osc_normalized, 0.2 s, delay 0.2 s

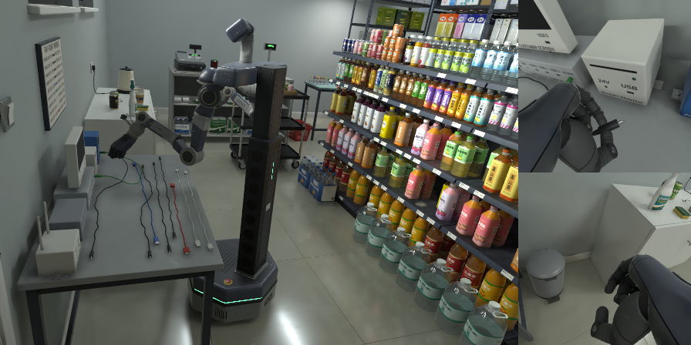R 440 -274 158, 0 34 -94, 100 -1 0, 10, tips 17 29 106, 17 65 108, 6 43 74, -10 40 66, -21 39 60. L 498 383 69, 33 -2 -94, 0 -100 2, 0, tips 19 -35 106, 19 -56 107, 7 -45 63, -10 -43 56, -22 -42 51. Base. Camera -863 1616 752, 40 -84 -37, -88 -46 10

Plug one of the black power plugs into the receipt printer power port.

[0.000, 0.000, 0.000, 0.000, 0.000, 0.000, 0.79, 0.000, 0.000, 0.000, 0.000, 0.000, 0.000, 0.000, 0.000, 0.000, 0.000, 0.000, 0.000, 0.000, 0.000, 0.000, -0.078, 0.045, -0.012, 0.003, 0.009, 0.207, 1.00, 0.000, 0.000, 0.000, 0.000, 0.000, 0.000, 0.000, 0.000, 0.000, 0.000, 0.000, 0.000, 0.000, 0.000, 0.000, 0.000, 0.000, 0.000]
